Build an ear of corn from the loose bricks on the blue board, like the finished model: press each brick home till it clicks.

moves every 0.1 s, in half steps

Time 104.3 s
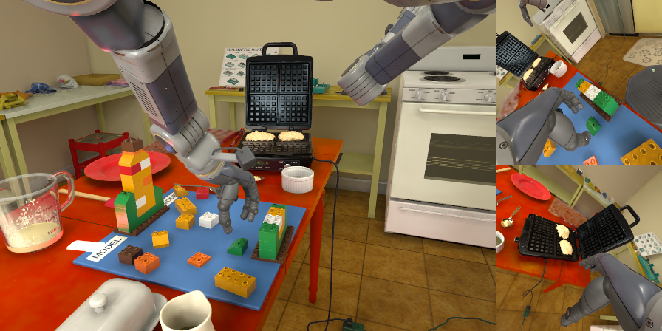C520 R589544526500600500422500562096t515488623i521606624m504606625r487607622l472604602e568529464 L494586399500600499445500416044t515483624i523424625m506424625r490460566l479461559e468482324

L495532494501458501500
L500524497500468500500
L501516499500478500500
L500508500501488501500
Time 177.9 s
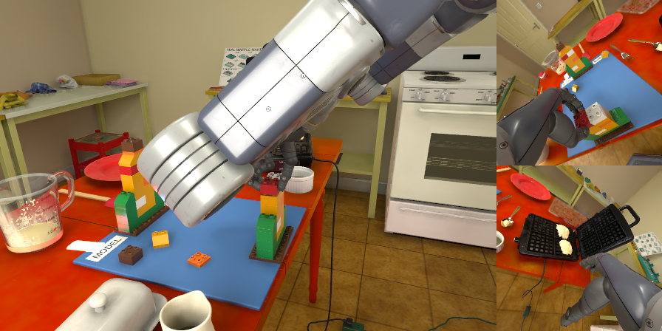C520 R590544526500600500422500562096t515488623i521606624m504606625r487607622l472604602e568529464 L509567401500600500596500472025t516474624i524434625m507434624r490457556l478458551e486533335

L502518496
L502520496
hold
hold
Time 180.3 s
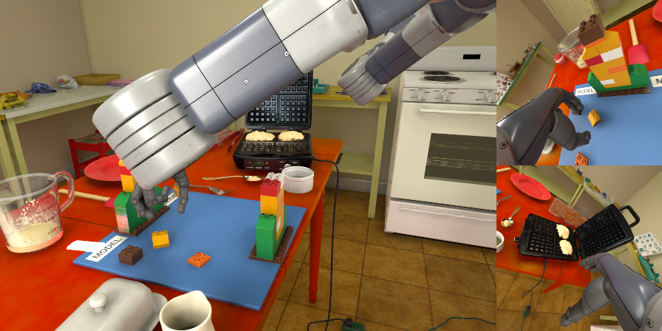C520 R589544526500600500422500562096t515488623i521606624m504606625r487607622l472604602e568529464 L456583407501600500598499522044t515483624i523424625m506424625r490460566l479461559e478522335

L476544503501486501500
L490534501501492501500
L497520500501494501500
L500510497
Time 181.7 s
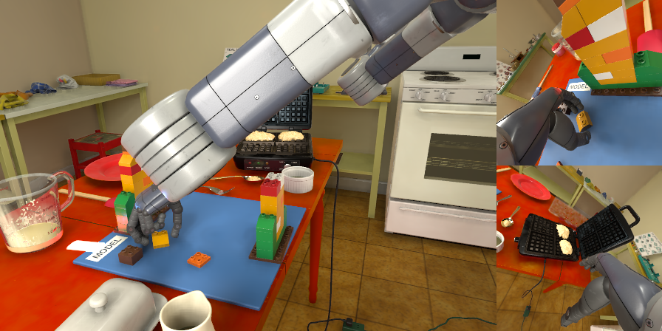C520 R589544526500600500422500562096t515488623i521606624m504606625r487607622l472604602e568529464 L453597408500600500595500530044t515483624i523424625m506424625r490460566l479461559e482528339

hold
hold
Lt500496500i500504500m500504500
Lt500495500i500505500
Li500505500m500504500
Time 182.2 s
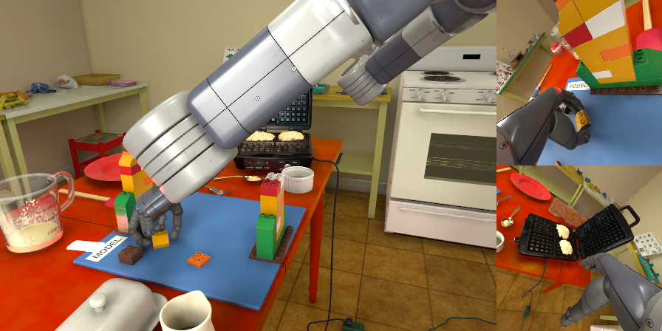C520 R589544526500600500422500562096t515488623i521606624m504606625r487607622l472604602e568529464 L453598408500600500595500530040t515481624i523426625m506426625r490460566l479461559e482528339

Lt500496500i500505500m500504500
Lt500496500i500505500m500504500
Lt500496500i500505500m500504500
Lt500499500i500503500m500504500
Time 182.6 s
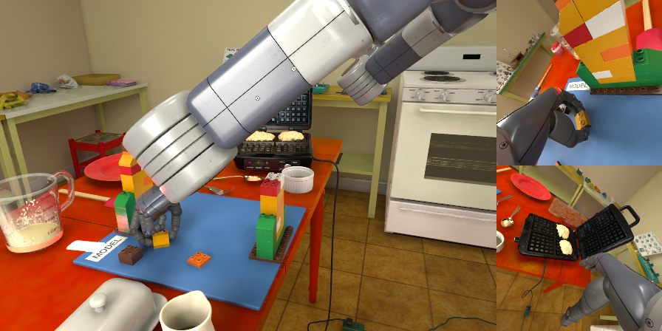C520 R589544526500600500422500562096t515488623i521606624m504606625r487607622l472604602e568529464 L453598408500600500595500530030t515477624i523432626m506431625r490460566l479461559e482528339

L501500499i500501500m501500500
Lt501483496i499508498m500506498r500500499l500500499
Lt503467488i498516494m499513494r500500497l500500498
L501496499t505457480i497523491m499520491l501500497
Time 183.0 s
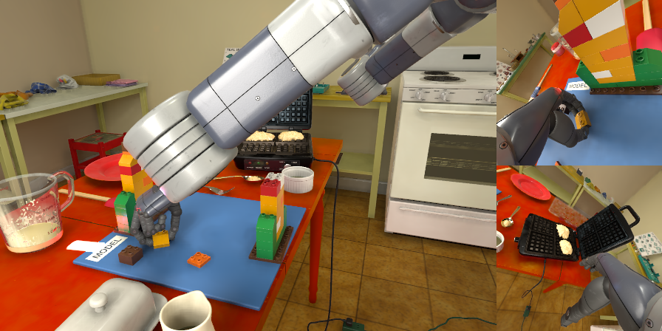C520 R590544526500600500422500562096t515488623i521606624m504606625r487607622l472604602e568529464 L453598408500600500595500530026t515474624i523434625m506433625r490460564l479461558e482528339

L500482497r500500497
L503462497i497523491m499521491r500500497l501499497
L523438495500504500500r500500497e486482491
L546420493500510500500r500500497l500500498e485478484
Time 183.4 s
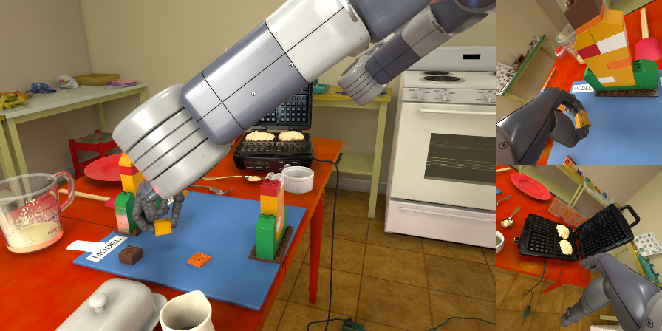C520 R589544526500600500422500562096t515488623i521606624m504606625r487607622l472604602e568529464 L456588408500600500596500528025t515473624i523434625m505433625r491460560l479460554e481526338

L571424491500518500500m500520491r500500497l500500498e489484480
L592436488499526499500e494492481
L602442487499530499500e496494487
L602442487500532500500r499499499l500499499e496492496
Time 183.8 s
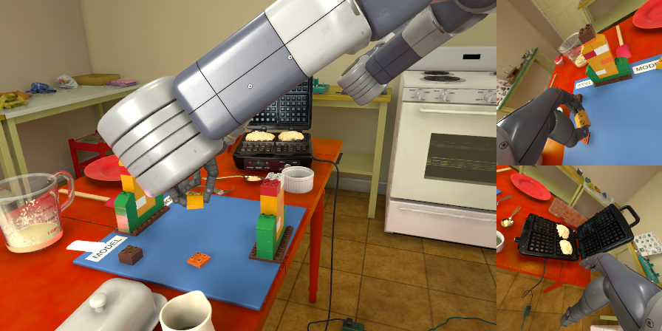C520 R590544526500600500422500562096t515488623i521606624m504606625r487607622l472604602e568529464 L473575406500600500599500512025t515473624i523434625m506433625r491460558l479460553e479524333

L604444488500532500500e494492505
L601444488499532499500e495494518
L597446490499532499500r500499499l500499499e496496528
L591452489500530500500e499496537
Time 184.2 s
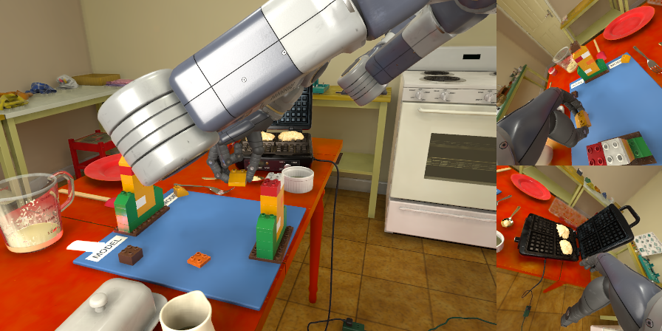C520 R589544526500600500422500562096t515488623i521606624m504606625r487607622l472604602e568529464 L497561403500600500599500485025t515473624i523434625m506433625r490459557l478459552e478522336

L580462492500524500500e491480546
L564474493499520499500r500499499e478454553
L544494495499514499500e480456540
L524510497500510500500e488474519
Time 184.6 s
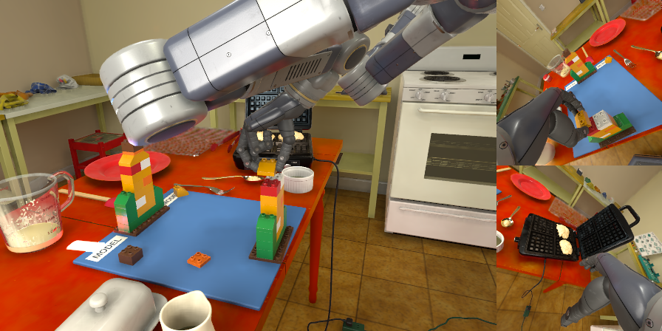C520 R590544526500600500422500562096t515488623i521606624m504606625r487607622l472604602e568529464 L509558402500600500596500472025t515473624i523434625m506433625r490458556l478458551e475515346

L511512498500506500500e491482508
L504508496e493484504
hold
hold
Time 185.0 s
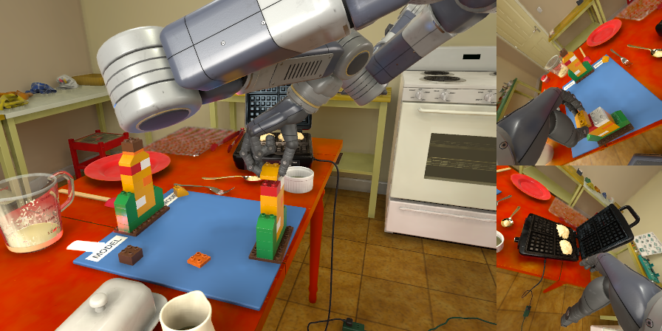C520 R590544526500600500422500562096t515488623i521606624m504606625r487607622l472604602e568529464 L510559402500600500595500470025t515473624i523434625m506433625r490458556l478458551e474512348

hold
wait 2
L500504500e496492501
L500508500e494488505
L501510499e494486505
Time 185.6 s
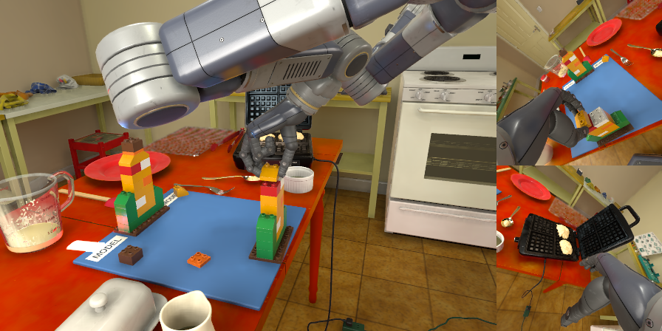C520 R590544526500600500422500562096t515488623i521606624m504606625r487607622l472604602e568529464 L509560402500600500596500470025t515473624i523434625m506433625r490458556l478458551e473511348

L501512499e494486505
L500514497e497490503
L502514496
L502520496
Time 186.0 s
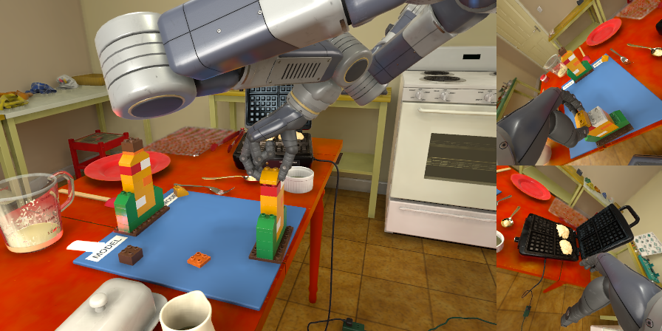C520 R590544526500600500422500562096t515488623i521606624m504606625r487607622l472604602e568529464 L509562402499600500596501470025t515473624i523434625m506433625r490458556l478458551e473509349

L502526496
L502528496
hold
L502526496497500497500
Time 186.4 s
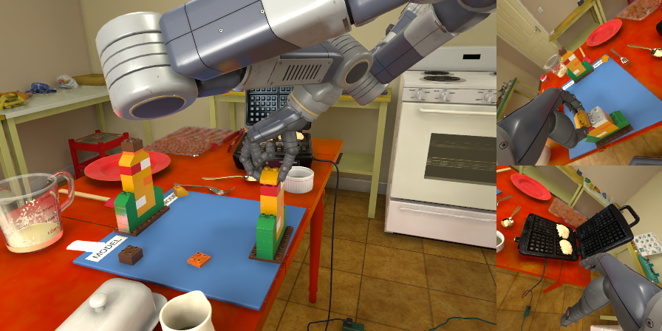C520 R590544526500600500422499562096t515488623i521606624m504606625r487607622l472604602e568529464 L509562402499600501596501471025t514474623i523434625m506434624r490458556l478458551e473509349

hold
L502522496
L502506496
L502490496e497482511
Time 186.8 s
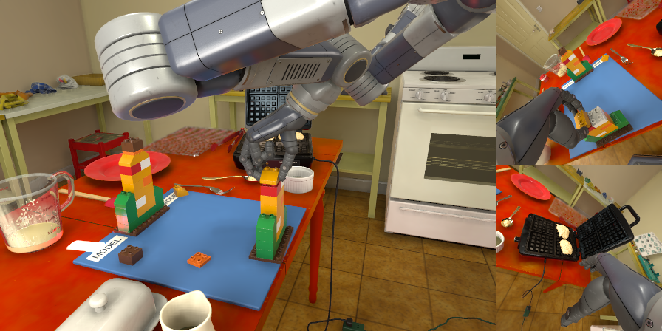C520 R590544526500600500422500562096t515488623i521606624m504606625r487607622l472604602e568529464 L509562402500600501596500471025t514474623i523434625m506434624r490458556l478458551e473509349

L502488496e494470517
L504488496e494474514
L504496496e495478510
L503502497e497482508
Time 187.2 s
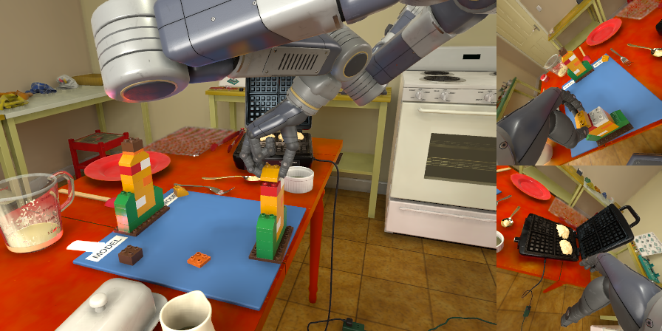C520 R589544526500600500422500562096t515488623i521606624m504606625r487607622l472604602e568529464 L510560402500600500596500471025t514474623i523434625m506433624r490458556l478458551e471504352

L501506499e498486507
L499510499e498484507
L499512499
L501514499
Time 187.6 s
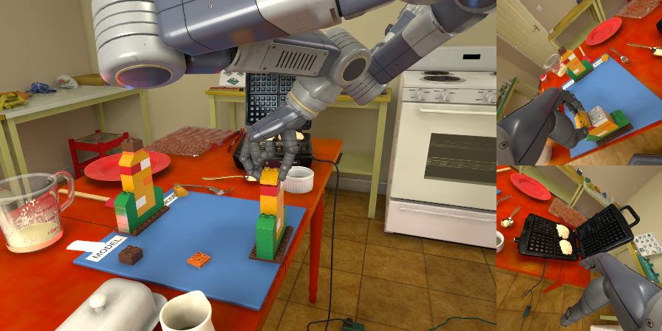C520 R590544526500600500422500562096t515488623i521606624m504606625r487607622l472604602e568529464 L509562402500600500596500471025t514474623i523434625m506434624r490458556l478458551e471501353

L503518497
L504520496
hold
L503518497
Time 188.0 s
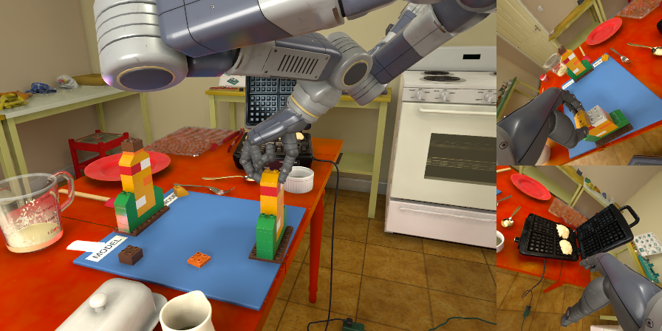C520 R590544526500600500422500562096t515488623i521606624m504606625r487607622l472604602e568529464 L509563402499600501596501471025t514474623i523434625m506433624r490458556l478458551e471502353

hold
hold
L503508497t504467488i499517495m500515495r500499500
L503500497t501488498i500506499m500505499
L501498499t500501500i500499500m500499500r500501500
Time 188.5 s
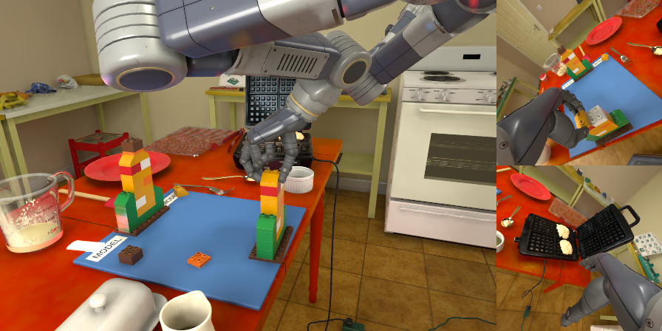C520 R589544526500600500422500562096t515488623i521606624m504606625r487607622l472604602e568529464 L509563402500600500596500471026t515475624i524434625m506433625r490457556l478458551e471502353

L501498499t500502500i499498500m499498500r500501500
L503494497t500502499i499497499m500497499
L503490497t500503500i499496500m500496500e498488504
L501478499t500507500i500492500m500492500r500500503l500501501e495470510
